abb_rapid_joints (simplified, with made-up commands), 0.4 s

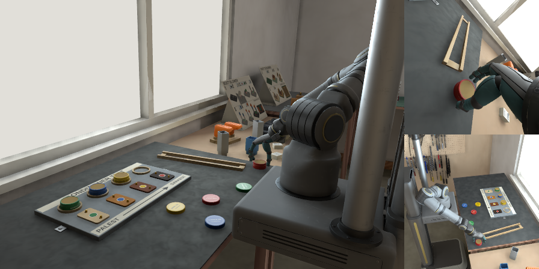R joints -57 -57 -119 121 -64 14 -8, 291 -332 27, 0 0 -100, 96 -28 0, 59, tips 13 3 105, 18 75 106, 3 75 105. Torso joints 553. Base. Camera -66 758 453, 46 -84 -28, -87 -49 2
MoveAbsJ [-57.0,-57.0,-119.5,120.6,-64.5,13.9,-7.7], v10, fine, tool0;
g_MoveTo 58.7;
Set_thumb [12.5,3.4,104.5];
Set_index [18.1,74.5,105.7];
Set_middle [3.1,74.8,105.1];
Set_torso [553.0];
Set_base [0.0,0.0,0.0];

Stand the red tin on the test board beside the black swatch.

MoveAbsJ [-58.0,-57.2,-120.9,120.4,-65.2,12.8,-7.1], v20, fine, tool0;
g_MoveTo 58.8;
Set_thumb [12.6,2.7,104.5];
Set_index [18.1,74.7,105.7];
Set_middle [3.1,75.0,105.1];
Set_base [0.1,-0.2,0.0];
